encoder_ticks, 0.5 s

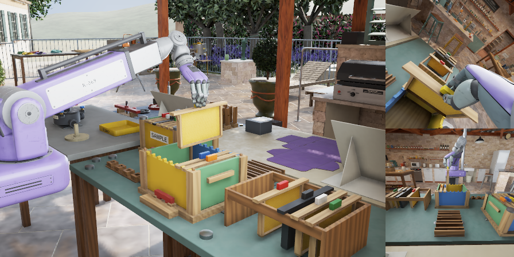R joints -2 106 103 -39 -103 82, 628 -89 1146, 0 -1 -100, 0 -100 1, 8, tips 15 39 123, 21 62 122, 3 62 124, -12 66 120, -28 68 108. Torso joints 691. Base. Camera -246 -1086 1398, 62 74 -25, 76 -65 0
2022,3248,103,1609,871,2984,8,15,39,123,21,62,122,3,62,124,-12,66,120,-28,68,108,691,0,0,2048

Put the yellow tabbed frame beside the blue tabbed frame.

2015,3238,101,1616,870,2996,0,16,58,115,21,51,119,4,55,121,-13,66,120,-28,68,108,691,0,0,2048
